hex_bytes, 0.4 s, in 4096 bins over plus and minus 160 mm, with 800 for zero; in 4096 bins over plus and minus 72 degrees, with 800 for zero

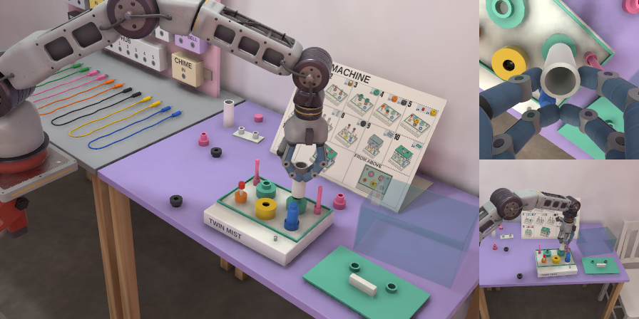R 158 716 1099, -1 100 1, 100 1 4, 25, tips 18 -19 147, 18 22 147, -18 6 142, -18 -6 142. Base. Camera 1634, 1 53 85, 100 -3 0

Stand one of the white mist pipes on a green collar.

8067F28238087FA800E9D800800800800800800800800800800800800800800800
